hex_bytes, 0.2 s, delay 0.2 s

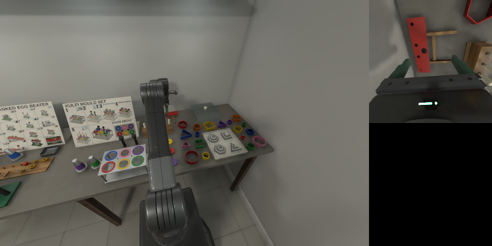R -156 582 873, -2 100 6, 26 6 -96, 110. Base. Camera 686, 0 65 76, 100 0 0

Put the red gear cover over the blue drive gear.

7FC80983F800800800009800800800
